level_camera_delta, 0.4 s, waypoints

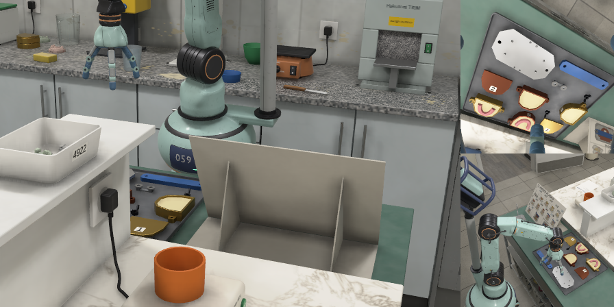R -317 473 1854, 0 100 0, 95 0 -32, 142, tips 0 -82 147, 71 41 147, -71 41 147. Base. Camera 741, 1 35 94, 100 -3 0

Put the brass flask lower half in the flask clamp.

R501500500 B510472513
